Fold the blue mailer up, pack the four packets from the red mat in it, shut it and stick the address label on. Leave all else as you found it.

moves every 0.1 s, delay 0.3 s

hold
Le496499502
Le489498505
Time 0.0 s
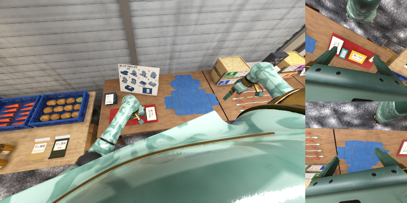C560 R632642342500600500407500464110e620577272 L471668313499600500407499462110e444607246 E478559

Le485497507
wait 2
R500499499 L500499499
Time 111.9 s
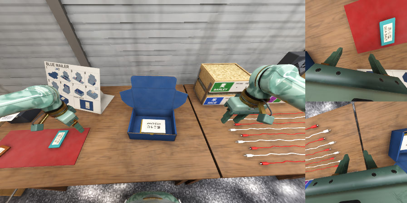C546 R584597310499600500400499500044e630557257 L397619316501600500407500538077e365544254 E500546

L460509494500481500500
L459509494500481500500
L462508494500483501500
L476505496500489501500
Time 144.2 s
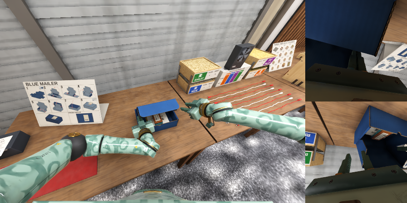C546 R548613349457567561434522429046e623552273 L478631342468525591407507465002e427596284 E500546

R476479504487476478516
R469489502487476479500
R466497500488477479507
R466502498488477479500 L500499499
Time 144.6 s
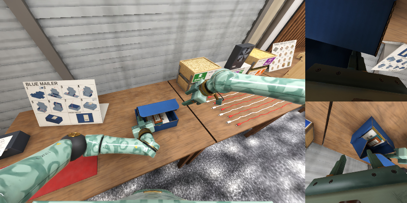C546 R543601352463587532470521407077e611537288 L478631342468525591406507465002e427596284 E500546

R467506497488477479500
R469510495490480482500
R471514493493485486500
R480511494496492492500
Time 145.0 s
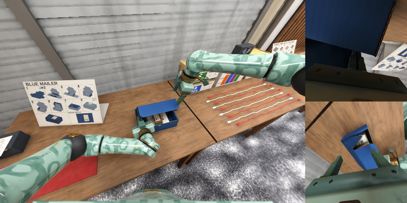C546 R529601352485599504509506401087e585532303 L478631342468525591406507465002e427596284 E500546

R491504497499497497500
hold
hold
hold
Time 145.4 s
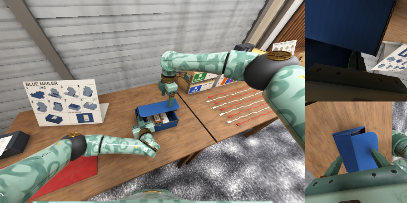C546 R519605350502600493528493404087e570534306 L478631342468525591406507465002e427596284 E500546

hold
R500501496500500500494
R500504494500499500484
R500510494
R501516495 L500499499501500499522
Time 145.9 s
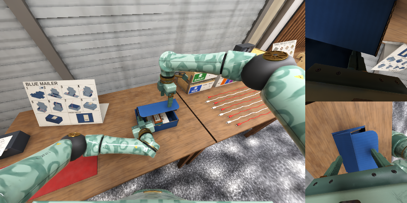C546 R519605350502600493528493404087e570534306 L478631342468525591406507465002e427596284 E500546

R501515496 L501499498
R501510497500500500497 L502499493e499507493
R500507498 L504499476e497520477
R500506498501500500497 L501500459e493529462
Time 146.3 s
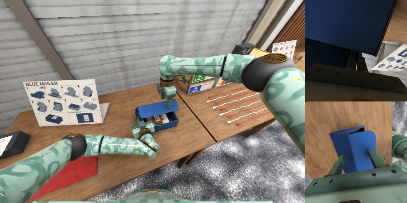C546 R519610347502600493529493405071e571537307 L478630342468525591407508465024e427596284 E500546

R500505498504500501500 L483499457e478526456
R500505499509500503493 L463498465500500501500e461515459
R500508500516500505500 L450496472498502506500e450500470
R500511500521500507490 L447494477496503511500e447487482
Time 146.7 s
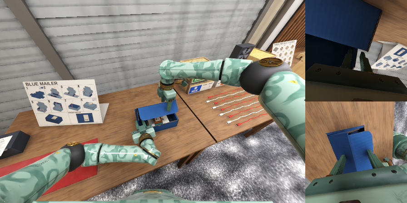C546 R519613347502600494529494404065e572538306 L478631330469525591406508466024e423605271 E500546

R500512500524499508492 L447494480495504514500e449480487
R500512499525499508500 L447494480495504515500e450475488
R499511497520499507500 L446494481495504515500e452470487
R500511495514499506500 L445495482494504514500e454465486
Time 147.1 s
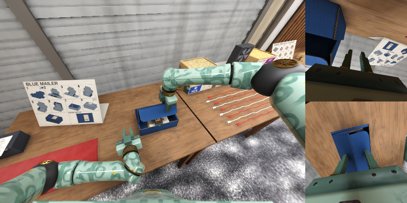C546 R519617347495598519528520406049e583539304 L458629319469526591405497469024e401602262 E500546

R500512494511500504500 L444497482494504514500e456460486
R500513494510500504500 L445498483494504514500e461458485
R500513495511499504500 L445500485494503514500e466457483
R501514496511499504500 L445502486494503514503e471458481
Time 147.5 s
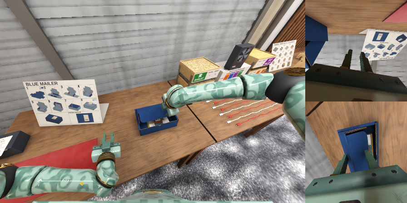C546 R520622345487589545526547415051e590545301 L435627311470527591406475477024e381587256 E500546

R500514496511500504500 L445502486494504514500e475458478
R500513497509500503500 L444502485494504514500
R501508497499500499500 L445502486494504514500
R502505497488500496503 L445502486494504514500
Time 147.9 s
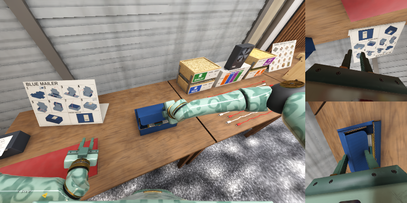C546 R520627343482579558523561424051e594554298 L411627305469529591412454485027e367568248 E500546

R503504497483500494500e487477510 L445502486494504514500
R503505496482500493514 L445502486494504514500
R504508493482500493500 L445502486494504514500
R504508490482500494522 L446502486494504514500
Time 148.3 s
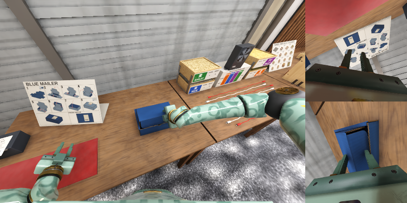C546 R521630341484583554523556421054e592551300 L388628299469530590423436495027e362553236 E500546

R506510487482500494500 L446502486494504514500
R506509486484500494516 L446502486494504513500
R505510486485501495500 L445502486494504513500
R504509489488501496503 L446502486494504514503
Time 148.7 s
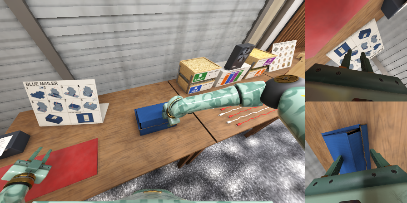C546 R522633338490595530527532409091e587546303 L364629293468532589439421506027e361543228 E500546

R503508492492500497500 L446502485494504514500
R502507495495500498500 L446502485494503514500
R501506498 L446502486494503514500
R501505499 L446502486494504514500
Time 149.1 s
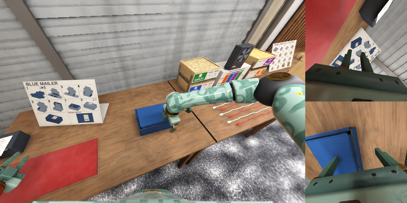C546 R523637332496599511528512405110e584547304 L341630287467533589457411517030e361541226 E500546

R501504499 L446502486494504514500
L449502486494503513500
L468501492497502508500
L490500498499500503500
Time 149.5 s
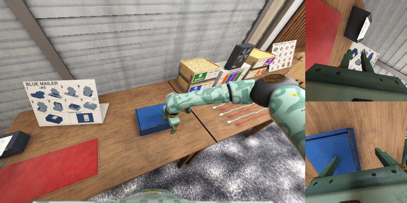C546 R523639332497600509529509405110e583548304 L317631281466534588477407527030e361545229 E500546

hold
hold
hold
R500500500
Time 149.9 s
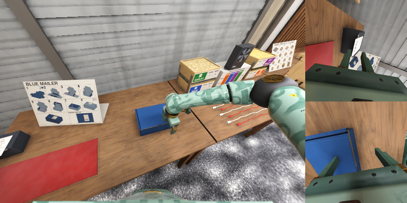C546 R524639332497600509529509405110e583548304 L306631278465534587487406532030e361549231 E500546

hold
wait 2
R500490500 L496503509500501500500
R501480500 L492507518500502500500
R500475501501500501500 L492508520
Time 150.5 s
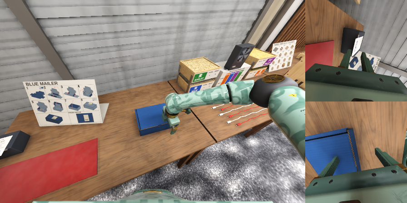C546 R523639332497600509529509405110e583548304 L306631278465534587487406532030e361549231 E500546

R500476502501500502496 L494505517
R500479507502501504500 L496502512
R500483514503501506478 L497500507500500500470
R500489520503501507500
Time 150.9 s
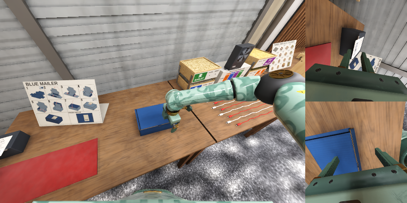C546 R523631332496599510529510405110e585542303 L303634285466534588487406532030e362555234 E500546

R499494522503501507479 L500499501
R499498524504501507500
R498499524504501507479 L500499500
R499500523504501507500 L500491502
